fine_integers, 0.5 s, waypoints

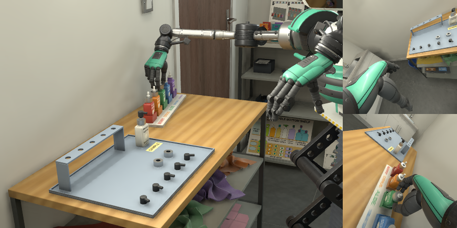R 573 -483 108, 0 0 -100, 57 82 0, 38, tips 15 20 125, 24 73 126, 6 73 126, -10 40 66, -21 39 59. L 370 363 275, 0 0 -100, -100 0 0, 96, tips 15 12 123, 21 -106 124, 4 -106 125, -13 -107 122, -28 -104 102. Base. Camera 797 1288 636, -14 -93 -34, -99 16 -3
57253,-48309,10774,9364,29978,-43,3759,1497,2043,12469,2379,7299,12556,614,7305,12574,-971,4026,6555,-2147,3911,5915,37029,36313,27458,-22205,22221,3,9600,1503,1199,12308,2111,-10566,12423,395,-10620,12530,-1256,-10691,12154,-2814,-10439,10221,0,0,0

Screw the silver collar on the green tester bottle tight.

57271,-48171,10860,7358,30531,-76,3810,1510,1992,12468,2381,7257,12551,613,7309,12570,-972,4022,6593,-2128,3923,5916,37021,36351,27441,-22213,22231,2,9600,1502,1199,12308,2112,-10566,12423,395,-10620,12530,-1256,-10691,12154,-2815,-10439,10221,-13,-10,1
